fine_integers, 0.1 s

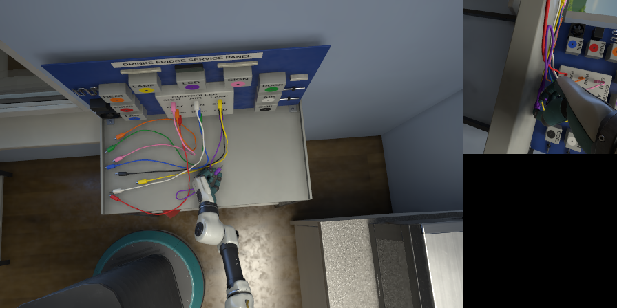R 353 -496 10, 48 -70 -52, 84 54 4, 2, tips 14 34 124, 16 58 125, 7 44 71, -10 41 64, -21 39 58. Base. Camera 185 -498 1270, 17 -5 -98, -30 -95 0
35347,-49560,1012,10595,18938,-5407,196,1405,3388,12354,1589,5780,12500,667,4388,7148,-987,4059,6393,-2109,3923,5756,0,0,0

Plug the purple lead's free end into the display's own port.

35244,-49682,646,10620,19007,-5439,4,1805,5688,11454,2089,3480,11400,667,4386,6877,-987,4058,6121,-2105,3923,5569,1,-11,0
